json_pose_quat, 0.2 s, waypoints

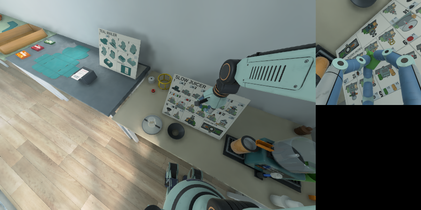R 363 52 997, 9 1 -100, 99 9 9, 13, tips 0 -4 144, 18 9 146, -17 9 146. Base. Camera 42 226 1462, 52 12 -85, 23 -97 0
{"arm": {"position": [0.363, 0.052, 0.997], "rotation": [0.030, 0.672, 0.739, 0.031], "gripper": 0.013, "thumb": [0.000, -0.004, 0.144], "index": [0.018, 0.009, 0.146], "middle": [-0.017, 0.009, 0.146]}, "base": [0.000, 0.000, 0.000]}

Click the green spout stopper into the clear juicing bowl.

{"arm": {"position": [0.348, 0.001, 1.013], "rotation": [0.027, 0.622, 0.782, 0.026], "gripper": 0.029, "thumb": [0.000, 0.021, 0.125], "index": [-0.021, -0.010, 0.114], "middle": [0.021, -0.010, 0.114]}, "base": [0.000, 0.000, -0.001]}
